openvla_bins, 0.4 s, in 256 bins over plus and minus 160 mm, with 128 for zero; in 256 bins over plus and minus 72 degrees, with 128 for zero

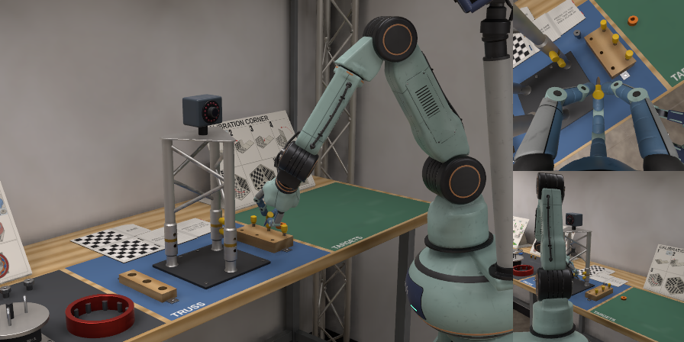R 36 114 1825, -24 54 80, 88 47 -5, 12, tips 0 -14 145, 12 7 146, -12 7 146. Base. Camera 698, -1 -97 -25

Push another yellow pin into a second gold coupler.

116 152 76 163 99 110 0 128 128 128 128 128 128 128 128 128 128 128 128
